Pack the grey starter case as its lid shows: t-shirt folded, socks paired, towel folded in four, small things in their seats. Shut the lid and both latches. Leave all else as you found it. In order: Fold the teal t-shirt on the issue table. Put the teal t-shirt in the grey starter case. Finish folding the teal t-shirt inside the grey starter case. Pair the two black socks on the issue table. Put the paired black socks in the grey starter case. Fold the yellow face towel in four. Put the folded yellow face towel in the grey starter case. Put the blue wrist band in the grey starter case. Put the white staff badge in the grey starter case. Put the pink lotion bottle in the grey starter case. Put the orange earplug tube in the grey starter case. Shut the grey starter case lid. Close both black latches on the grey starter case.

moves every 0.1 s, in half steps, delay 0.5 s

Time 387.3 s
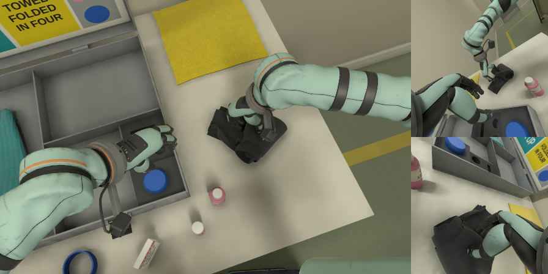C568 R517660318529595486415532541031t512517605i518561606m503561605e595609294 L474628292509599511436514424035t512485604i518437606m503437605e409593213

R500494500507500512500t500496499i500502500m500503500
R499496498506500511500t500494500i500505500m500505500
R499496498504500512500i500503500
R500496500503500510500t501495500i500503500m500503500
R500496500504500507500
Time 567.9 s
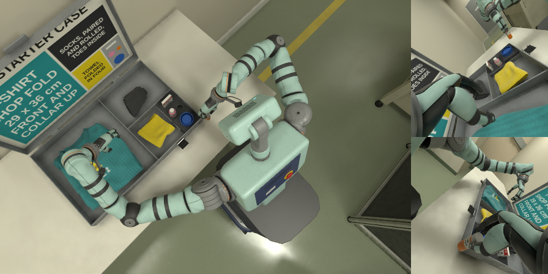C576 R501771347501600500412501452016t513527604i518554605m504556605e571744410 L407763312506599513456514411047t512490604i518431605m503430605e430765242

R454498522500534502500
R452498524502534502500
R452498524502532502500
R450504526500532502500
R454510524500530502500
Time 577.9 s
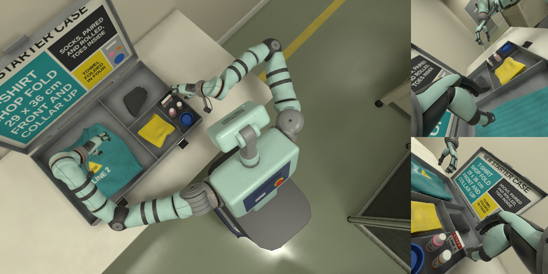C576 R473763364464593510410463523039t513513604i518565605m503565606e566740402 L397763309507599513454514413047t512490604i518431605m503430605e419765238

R524498514 B502517496
R524498512500498500500 B502517496
R524496512500498500500 B502517495
R524496512 B502516495
R524498512500498500500 B502516495
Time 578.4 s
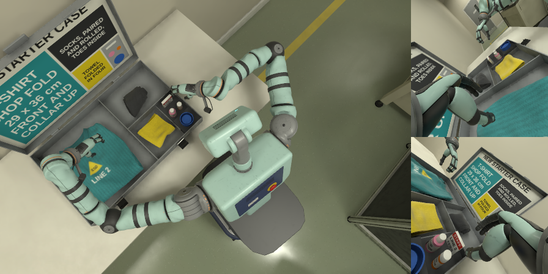C576 R473763364464593510410463523039t513513604i518565605m503565606e569741399 L391763307507599513452515413047t512490604i518431605m503430605e411765236

R526498512 B501516496
R524496512500498500500 B501516496
R522496510 B502516496
R522498510 B502516495
R520498512500498500500 B502515495
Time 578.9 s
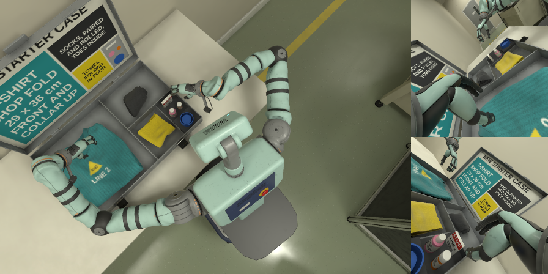C576 R473763364464593510410462523039t513513604i518565605m503565606e572742395 L383763305507599513451515414047t512490604i518431605m503430605e402765234

R522498510 B501514496
R522498510500498500500 B501513497
R522496508 B501513497
R518496508 B501512497
R516498508500498500500 B502511497
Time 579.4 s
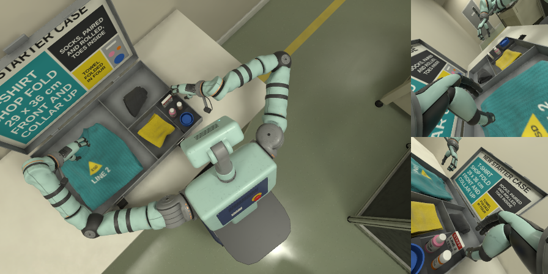C576 R473763364464593510410462523039t513513604i518565605m503565606e575742389 L377763304507599513449514415047t512490604i518431605m503430605e394765232

R516498508 B502510497
R514498508 B501510497
R514496506 B500509497
R514496502 B501508498
R512498504500498500500 B501506498
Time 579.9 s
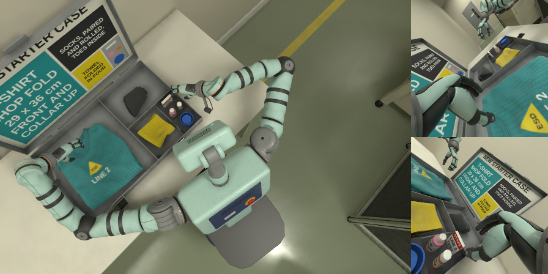C576 R473763364464593510410462523039t513513604i518565605m503565606e578742383 L371763302507599512448514416047t512490604i518431605m503430605e388765230

R508498506 B500505498
R508496504 B500504499
R508496500 B501503499
B501502499
hold
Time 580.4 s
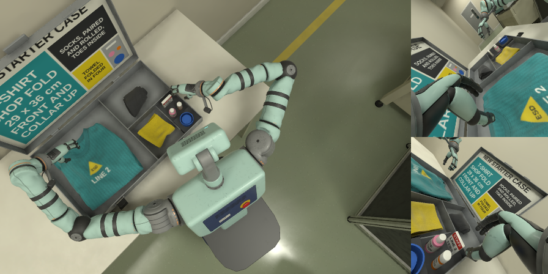C576 R473763364464593510410462523039t513513604i518565605m503565606e580741378 L367763301507599512447514416047t512490604i518431605m503430605e383765229

R504498500
hold
hold
hold
hold
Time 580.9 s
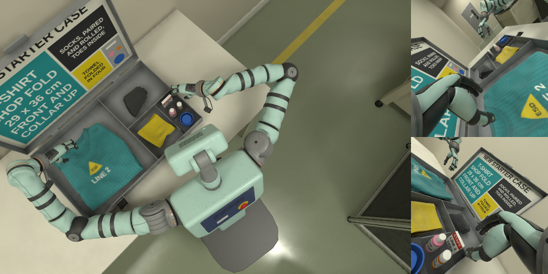C576 R473763364464593509410462523039t513513604i518565605m503565606e580741376 L365763301508599512447514417047t512490604i518431605m503430605e381765229

R504488498e498500500 L504486498e502478492
R504468496502500502500e498488496 L506466496502500502500e506442478
R506450494e498474492 L506450494e510422478
R506444494e498468490 L504444492e510422488
R502450498e496466492 L502448496e508432498
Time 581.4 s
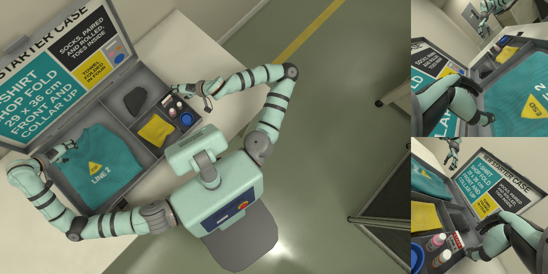C576 R473763364464593509410463523039t513513604i518565605m503565606e581741376 L365763301507599512447514417047t512490604i518431605m503430605e381765229

R500462502e496474492 L500462502e506450504
R498474504e498480492 L498474506e506460506
R498486504498500498500e498486494 L498486504e506470504
R502498500e496500498 L502498500498500500500e502488504
R502502500
